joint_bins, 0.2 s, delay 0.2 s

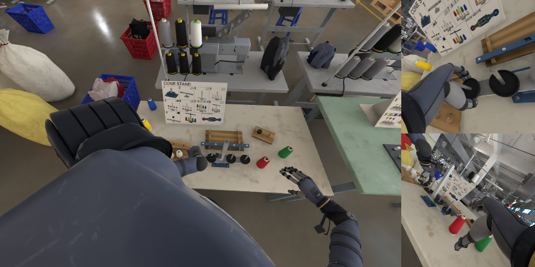R joints 19 19 -14 48 104 -74 -110, 493 -154 167, 12 59 -80, 20 77 60, 96, tips 15 -12 123, 21 106 124, 4 106 125, -13 107 122, -28 104 102. L joints -18 16 -23 92 -32 -70 98, 310 278 59, -1 0 -100, -50 -87 0, 54, tips 15 -12 124, 24 -80 125, 6 -80 125, -10 -42 56, -22 -42 51. Torso joints 935. Base. Head 44 60. Camera 98 46 889, 36 35 -87, 70 -72 0

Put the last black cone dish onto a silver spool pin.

128 128 128 128 128 128 128 255 128 128 128 128 128 128 128 128 128 128 128 128 128 128 128 128 128 128 128 128 128 128 159 127 141 129 128 120 129 128 120 129 128 128 128 128 128 128 128 128 128 128 128 128
